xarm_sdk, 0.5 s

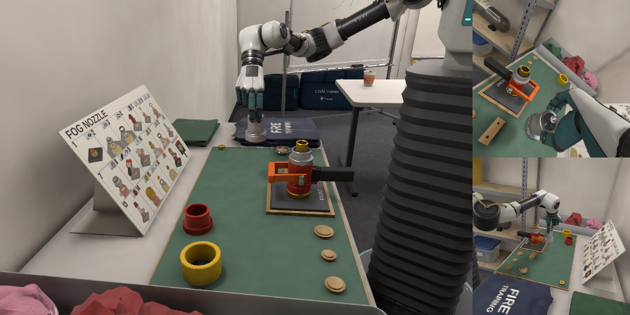R 461 -461 216, -1 0 -100, 86 51 -1, 40, tips 15 18 124, 24 73 125, 6 73 125, -11 43 56, -22 42 51. Base. Camera 1201 31 490, -72 -55 -42, -60 80 -2
arm.set_servo_cartesian([461.0, -461.4, 216.2, -179.5, 0.0, 120.7])
arm.set_gripper_position(353)
arm.move_thumb(15.0, 18.3, 124.3)
arm.move_index(23.7, 73.1, 125.2)
arm.move_middle(5.5, 73.3, 125.3)
arm.move_ring(-10.6, 42.6, 56.2)
arm.move_little(-22.0, 41.7, 50.9)
base.move(0.0, 0.0, 0.0)

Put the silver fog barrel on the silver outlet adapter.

arm.set_servo_cartesian([483.8, -352.0, 264.1, -180.0, 0.0, 134.9])
arm.set_gripper_position(221)
arm.move_thumb(17.1, 44.4, 117.3)
arm.move_index(22.3, 60.2, 122.3)
arm.move_middle(5.6, 60.4, 120.5)
arm.move_ring(-10.6, 42.4, 55.7)
arm.move_little(-21.6, 41.7, 50.8)
base.move(0.0, -0.2, 0.0)
